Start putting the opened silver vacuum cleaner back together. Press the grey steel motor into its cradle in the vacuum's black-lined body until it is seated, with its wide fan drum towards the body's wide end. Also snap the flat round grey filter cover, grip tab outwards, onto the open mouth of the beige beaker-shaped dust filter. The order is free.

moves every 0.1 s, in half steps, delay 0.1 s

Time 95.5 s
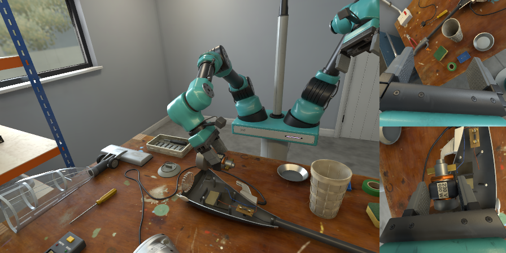C525 R510603394551582475450505413050 L616539406453566442474553581094

R463542445502500501500
R466558456
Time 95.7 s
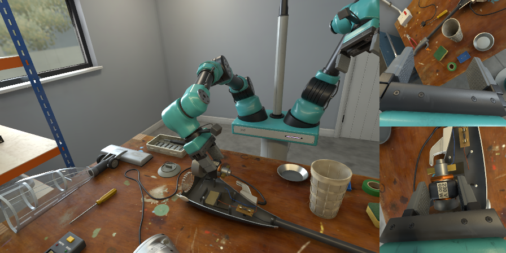C525 R506607388551582476450505413050 L616539406453566442474553581094

R478560474
R488554490500502500500
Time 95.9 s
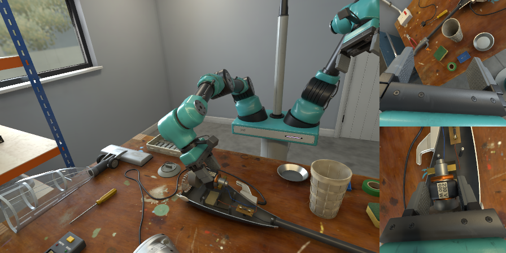C525 R503616385551582476450506413050 L616539406453566442474553581094

R497538500
R499526504
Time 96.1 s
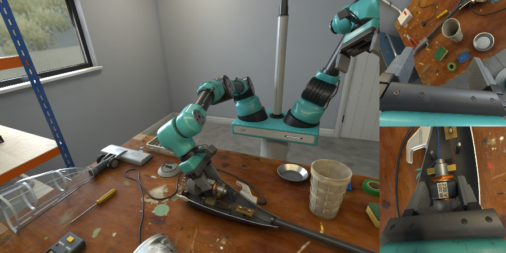C525 R503619385551582475450506414050 L616539406453566442474553581094

R499518502
R499520504
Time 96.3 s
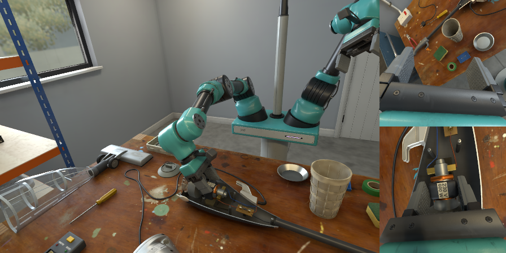C525 R503620385551583475450505414050 L616539406453566442474553581094

R499528504
R499536504
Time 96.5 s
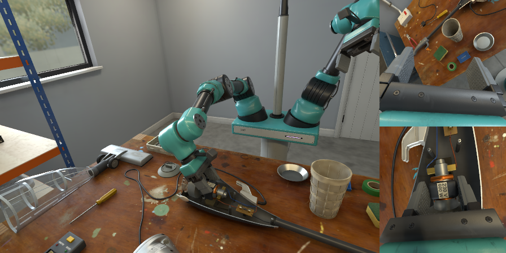C525 R503620385550583475450504414050 L616539406453566442474553581094

R499542504
R499546504
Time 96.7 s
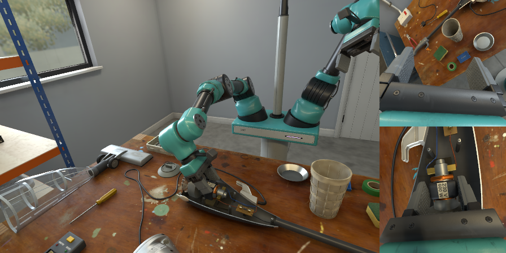C525 R503621385550582474450504414050 L616539406453566442474553581094

R499548504
hold
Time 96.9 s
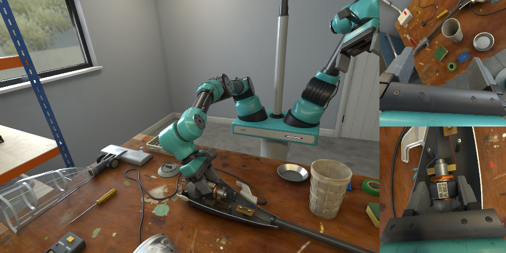C525 R503621385551582474449504414050 L616539406453566442474553581094

R499532504
R499512502
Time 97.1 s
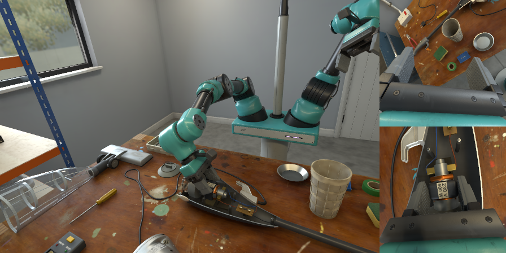C525 R503621385551582474449504414050 L616539406453566442474553581094

R500496500
R500480500
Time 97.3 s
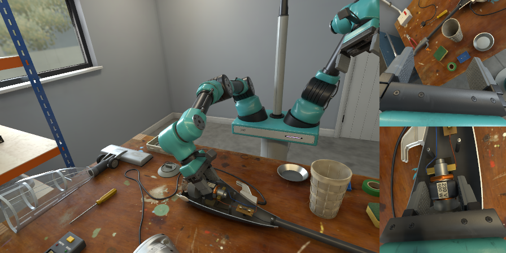C525 R503621385551582475449505414050 L616539406453566442474553581094

R500474503
R499478502
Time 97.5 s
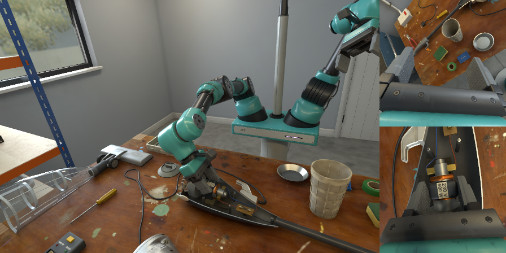C525 R503619385551583475449506414050 L616539406453566442474553581094

L500500500
hold
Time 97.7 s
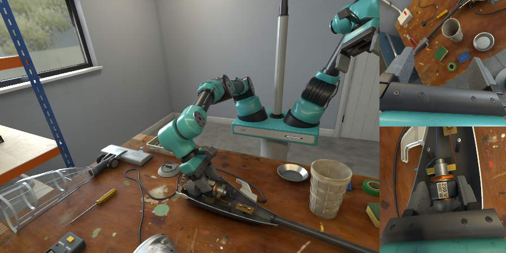C525 R503618385551583476449506414050 L616539406453566442474553581094

hold
R500498503
R500506503
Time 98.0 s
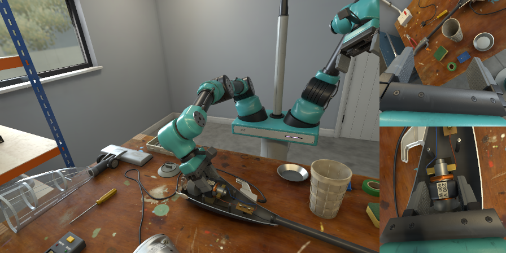C525 R503618385550583475449506414050 L616539406453566442474553581094

R500510503
R499506502500498500518
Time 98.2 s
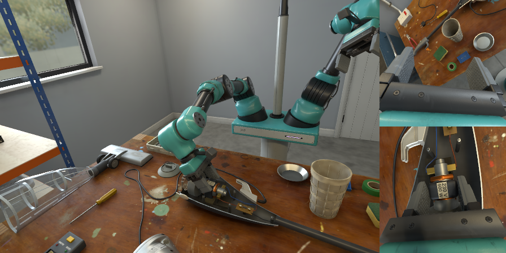C525 R503620385551582475449505414050 L616539406453566442474553581094

R499504502
hold
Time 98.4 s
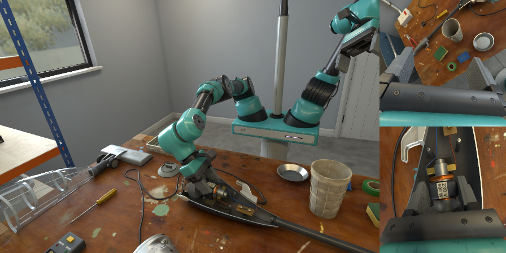C525 R503620385551582475449505414058 L616539406453566442474553581094

R502506501
hold
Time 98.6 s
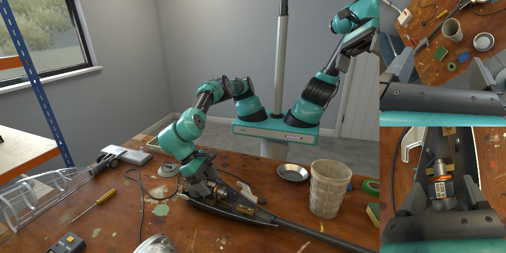C525 R503621385551582475450505414068 L616539406453566442474553581094

R500498500
R496490502
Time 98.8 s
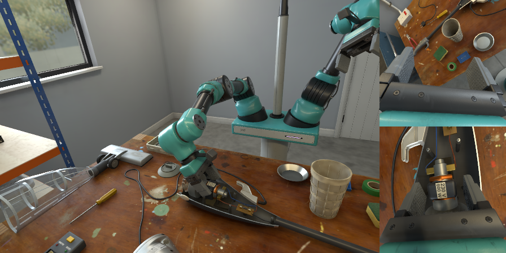C525 R503621385551582475450505414068 L616539406453566442474553581094

R488470508499502504500
R476444513498504512497
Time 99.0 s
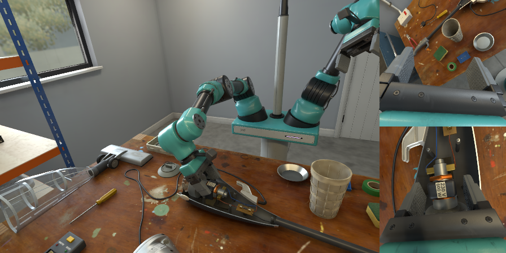C525 R502619385551583475450505414068 L616539406453566442474553581094

R466438521496510520500
R457454529493514530500
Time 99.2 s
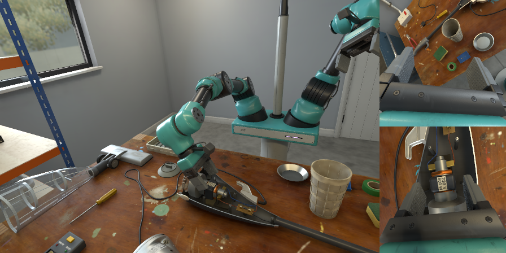C525 R499612387546585473448501415065 L616539406453566442474553581094

R455464535490514536500
R451470540489516538490
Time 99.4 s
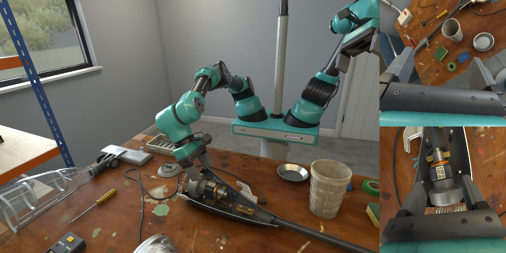C525 R494608391533589469443492418065 L616539406453566442474553581094

R442478550488518542500
R433488561488520545488
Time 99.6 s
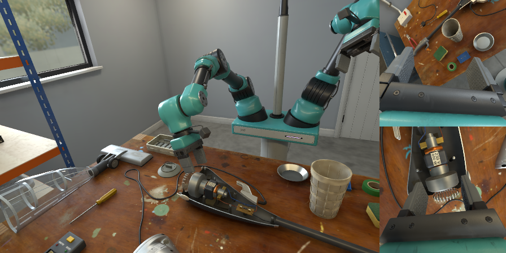C525 R489605395518591463440480422055 L616539406453566442474553581094

R431494573489516541500
R427500580493510530488
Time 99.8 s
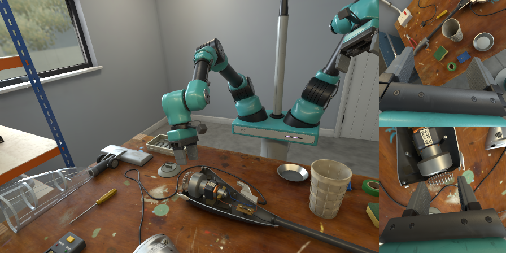C525 R481604403500591459439467427044 L616539406453566442474553581094

R428504586499502510500
R431506588506494490491
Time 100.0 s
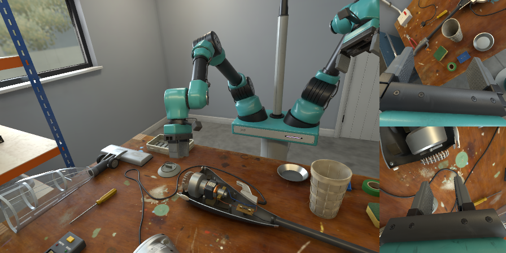C525 R474604412491590457441461430034 L616539406453566442474553581094

R434508588510486469500
R441512586515480455500
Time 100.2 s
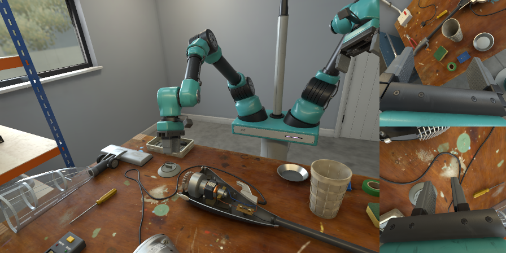C525 R466605422498591459441466427026 L616539406453566442474553581094

R454526576515476448500
R466542568515474445500
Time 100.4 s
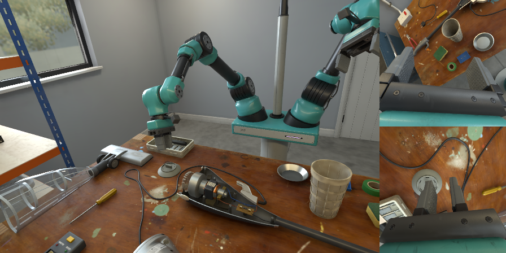C525 R460606431517592465442481421026 L616539406453566442474553581094

R480550549512478458500
R496544520507488477500
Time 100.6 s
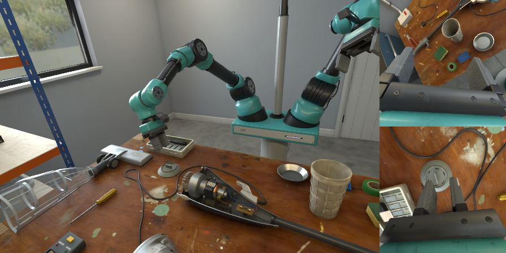C525 R457611438537588472447495415026 L616539406453566442474553581094

R504530501
hold
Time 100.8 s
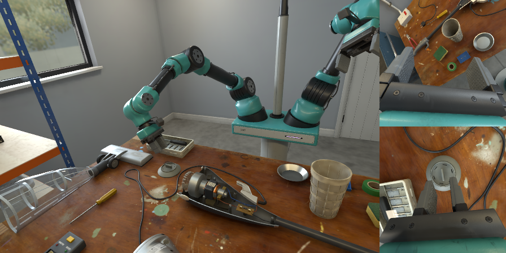C525 R457616439544586474449500414026 L616539406453566442474553581094

R501502498
hold
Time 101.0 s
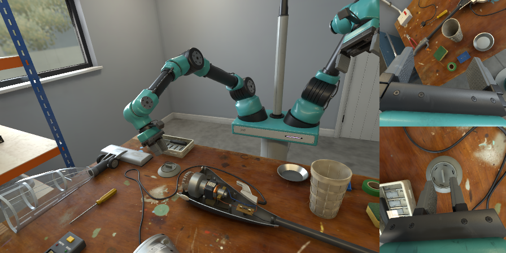C525 R457616439544586474449500414026 L616539406453566442474553581094

hold
hold
R503512500
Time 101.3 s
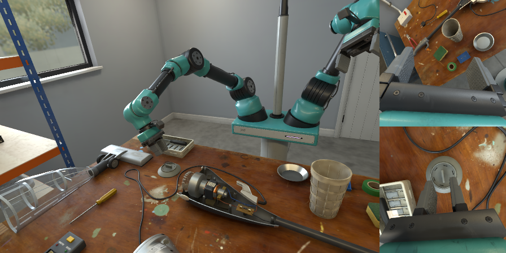C525 R457616439544586474449500414026 L616539406453566442474553581094

R507528498
R514550493501498498500
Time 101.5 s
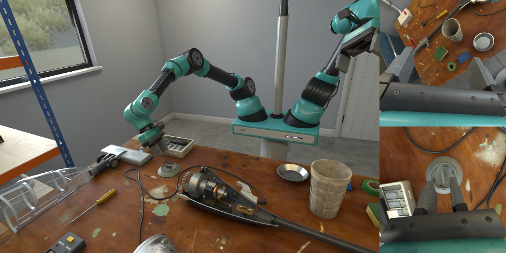C525 R458619439544586474450500414026 L616539406453566442474553581094

R519564490
R522560490
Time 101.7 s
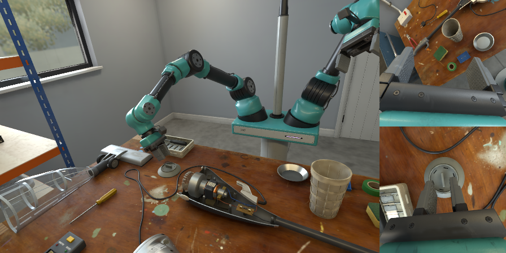C525 R460626437545586475450501413026 L616539406453566442474553581094

R518540491500500500474
R511524493
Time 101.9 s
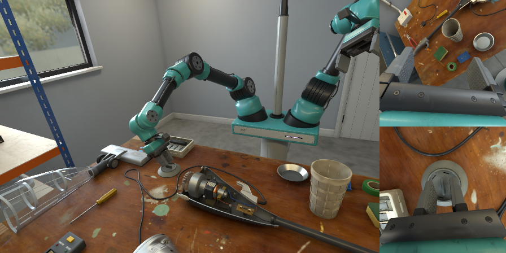C525 R462631436545586475450501413023 L616539406453566442474553581094

R505512497
hold
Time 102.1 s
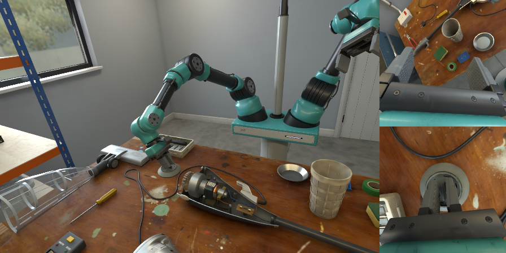C525 R463632436545586475450501413005 L616539406453566442474553581094

R501500498
hold
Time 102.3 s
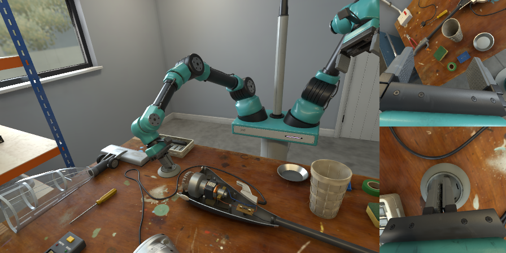C525 R463632436545586475450501413005 L616539406453566442474553581094

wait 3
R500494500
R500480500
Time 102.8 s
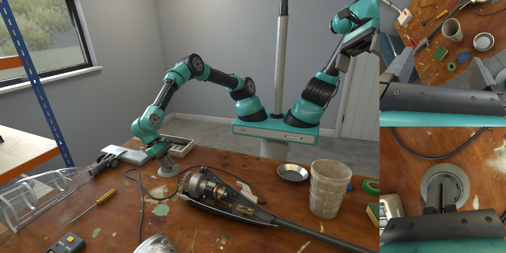C525 R463631436545586475450501413005 L616539406453566442474553581094

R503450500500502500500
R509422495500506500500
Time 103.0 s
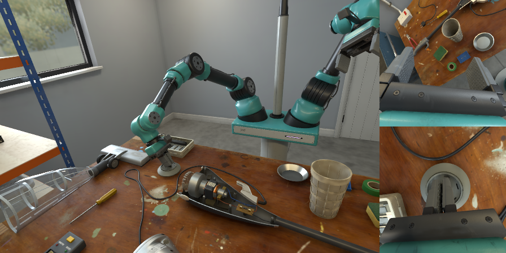C525 R463627436544586475450501414005 L616539406453566442474553581094

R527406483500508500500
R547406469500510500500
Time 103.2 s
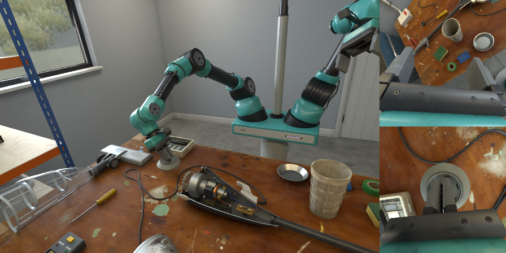C525 R465617434544586474447501415006 L616539406453566442474553581094

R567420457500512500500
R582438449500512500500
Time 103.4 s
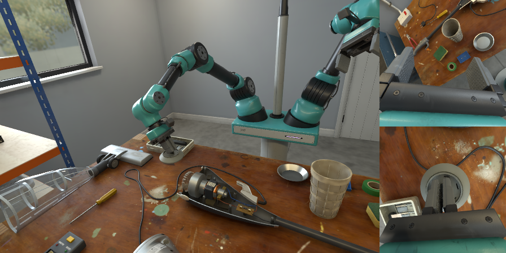C525 R472608430542586472443501418006 L616539406453566442474553581094

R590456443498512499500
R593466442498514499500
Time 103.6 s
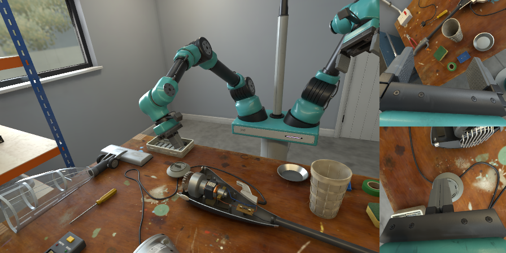C525 R482603423541586470440500420000 L616539406453566442474553581094

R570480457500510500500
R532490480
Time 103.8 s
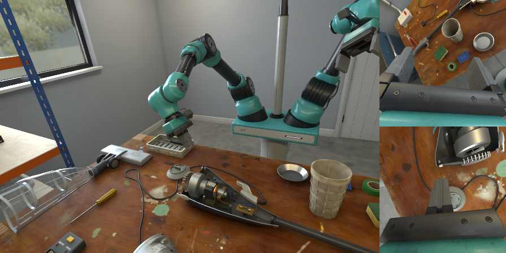C525 R491600418540586468436501423000 L616539406453566442474553581094

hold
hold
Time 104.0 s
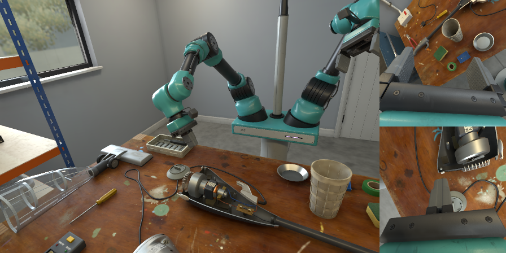C525 R491600418539586468436500423000 L616539406453566442474553581094

R488502508500500500510
R473504517498500499513
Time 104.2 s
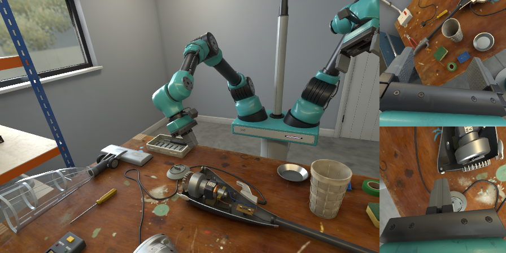C525 R490600418539586468436500423000 L616539406453566442474553581094

R450508531497500497500
R431512544497500495510
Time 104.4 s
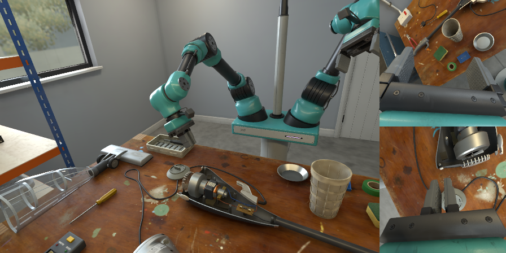C525 R485601421540585467436500423013 L616539406453566442474553581094

R422518552497500495500
R423528551497498495507
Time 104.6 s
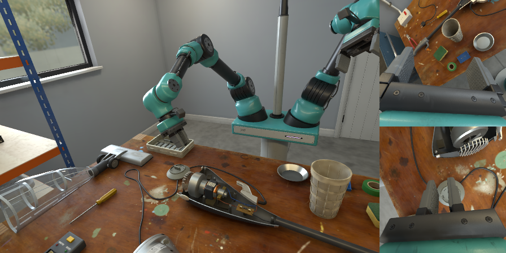C525 R477603427542584466436501423019 L616539406453566442474553581094

R434544541497498495500
R449558530497500495500
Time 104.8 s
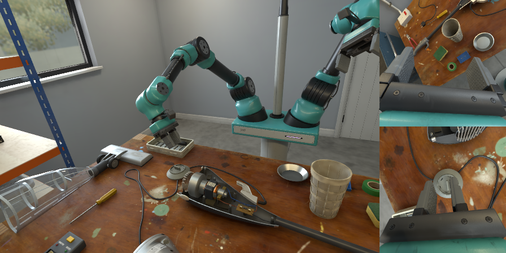C525 R470607432544583465437501423026 L616539406453566442474553581094

R476552513
R496538502
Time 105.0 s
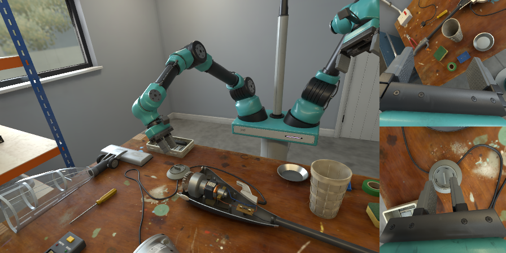C525 R466613434545582464436501423026 L616539406453566442474553581094

R504518498
R501508498500500500500
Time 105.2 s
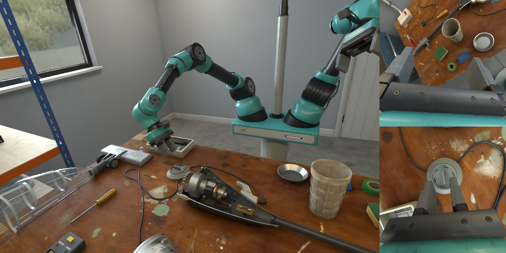C525 R467616434545582464437501423026 L616539406453566442474553581094

R501500498
hold
R500502500
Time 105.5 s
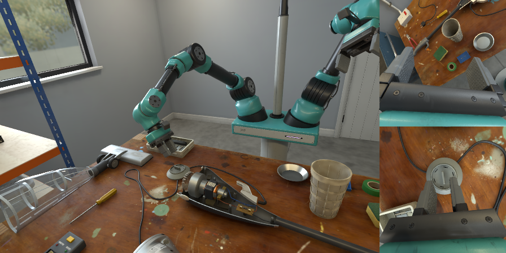C525 R467616433545582464437501423026 L616539406453566442474553581094

R501512498
R505528497
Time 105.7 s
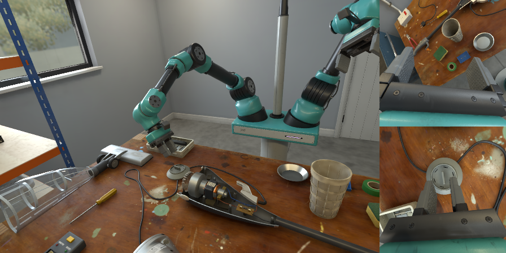C525 R467617433545582464437501423026 L616539406453566442474553581094

R512548492
R519562487
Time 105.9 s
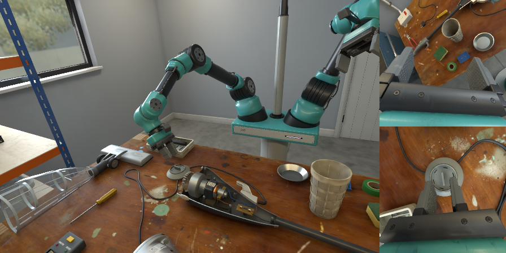C525 R468622433545582464437501423026 L616539406453566442474553581094

R520556485
R519538487500500500474
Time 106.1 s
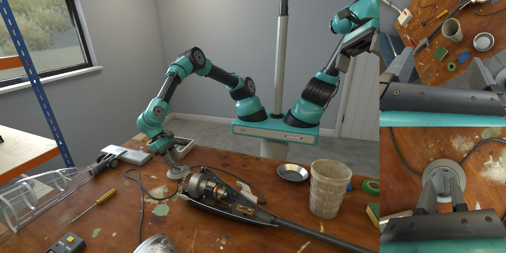C525 R471629431545582464437501423026 L616539406453566442474553581094

R512520492
R507512495
